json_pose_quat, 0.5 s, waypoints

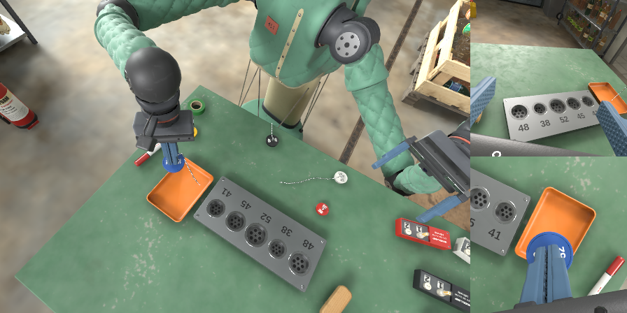R 801 182 1082, 17 19 -97, 77 -64 1, 1. L 551 575 1169, 91 -25 -33, -24 -97 6, 110. Camera 902 434 1590, -37 -27 -89, -69 72 7
{"right": {"position": [0.801, 0.182, 1.082], "rotation": [0.052, -0.899, -0.419, -0.120], "gripper": 0.001}, "left": {"position": [0.551, 0.575, 1.169], "rotation": [0.095, 0.810, -0.081, 0.573], "gripper": 0.110}}

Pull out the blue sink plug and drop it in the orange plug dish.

{"right": {"position": [0.809, 0.182, 1.038], "rotation": [0.056, -0.898, -0.419, -0.120], "gripper": 0.000}, "left": {"rotation": [0.094, 0.810, -0.081, 0.573]}}
